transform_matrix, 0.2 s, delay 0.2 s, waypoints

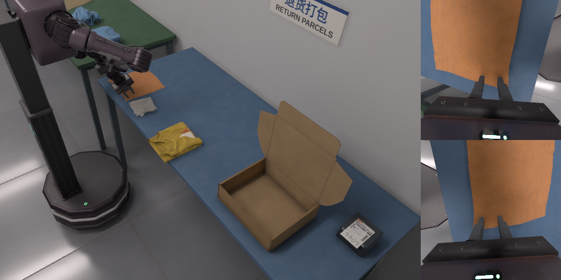R 360 -67 823, 38 11 -92, 93 1 38, 30. L 366 136 822, 38 -11 -92, -92 -1 -38, 29. Base. Camera -286 -1589 2042, 45 55 -70, 79 -61 4
right matrix: -0.047 0.925 0.377 0.360 0.994 0.005 0.111 -0.067 0.100 0.380 -0.920 0.823; gripper: 0.030
left matrix: -0.034 -0.923 0.383 0.366 -0.994 -0.008 -0.106 0.136 0.101 -0.384 -0.918 0.822; gripper: 0.029
base: 0.000 0.000 0.000

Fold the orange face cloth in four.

right matrix: -0.038 0.955 0.294 0.383 0.995 0.008 0.102 -0.068 0.095 0.296 -0.950 0.848
left matrix: -0.024 -0.956 0.292 0.386 -0.994 -0.007 -0.107 0.138 0.104 -0.293 -0.950 0.843; gripper: 0.030
